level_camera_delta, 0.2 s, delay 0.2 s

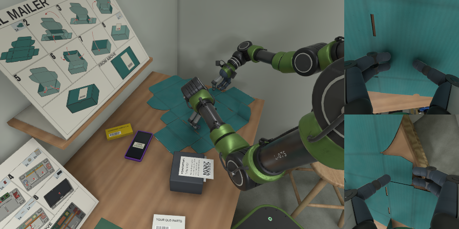R 218 728 925, -39 91 -11, 68 37 64, 42, tips 0 -30 129, 12 29 131, -12 28 130. L 122 735 691, -2 100 -1, 78 3 63, 42, tips 0 30 130, 12 -29 131, -12 -29 131. Camera 740, -1 70 71, 100 1 0

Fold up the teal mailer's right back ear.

R492498493500500500501t500500500i500500500m500501501 L501511499498500502513t500514506i500501500m500500500
